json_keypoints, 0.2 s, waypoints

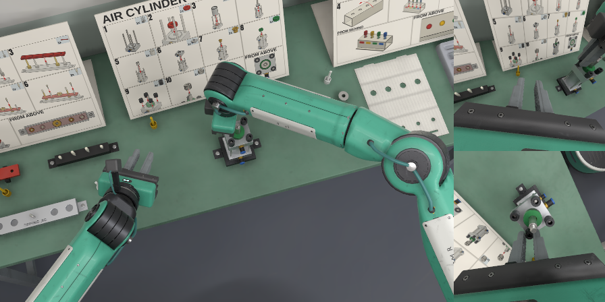R 722 48 149, 1 0 -100, -90 43 0, 14. L 684 245 190, 72 -40 -57, -49 -87 -1, 19. Camera 291 169 1373, 29 -8 -95, -28 -96 0
{"right": {"points": [721.3, 47.0, 268.8, 737.3, 40.4, 148.8, 706.9, 54.7, 148.7]}, "left": {"points": [597.5, 293.0, 258.5, 674.1, 228.0, 190.1, 693.2, 261.6, 190.4]}}

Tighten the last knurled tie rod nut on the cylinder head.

{"right": {"points": [721.6, 47.7, 268.8, 731.3, 43.8, 148.8, 713.2, 52.4, 148.7]}, "left": {"points": [597.7, 293.0, 258.5, 674.3, 228.0, 190.1, 693.4, 261.6, 190.4]}}
